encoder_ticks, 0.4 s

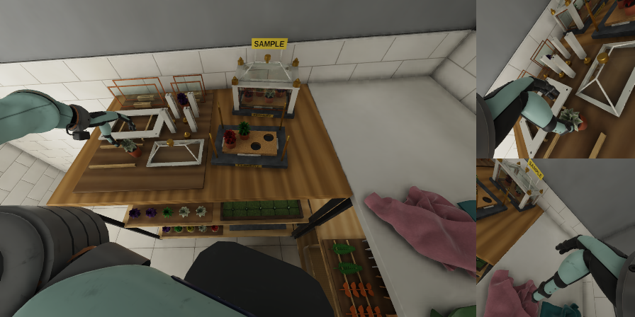R joints -42 113 76 121 120 -78 58, 427 -299 287, 0 0 -100, 98 20 0, 81, tips 13 -10 103, 18 89 104, 3 90 105. L joints 111 136 -119 120 101 -44 17, 357 516 113, 0 0 -100, -100 -1 0, 58, tips 12 -4 105, 20 -74 105, 6 -75 105. Torso joints 204. Base. Head 20 47. Camera 154 28 492, 50 23 -83, 34 -94 -6
1565,3333,2915,3424,3410,1160,2709,81,13,-10,103,18,89,104,3,90,105,3312,3596,693,3412,3200,1544,2236,58,12,-4,105,20,-74,105,6,-75,105,204,0,0,2048,2277,2582

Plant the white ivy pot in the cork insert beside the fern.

1565,3333,2915,3424,3410,1160,2709,81,13,-10,103,18,89,104,3,90,105,3311,3609,689,3384,3248,1541,2163,58,12,-5,105,20,-74,105,6,-75,105,204,0,0,2048,2275,2582
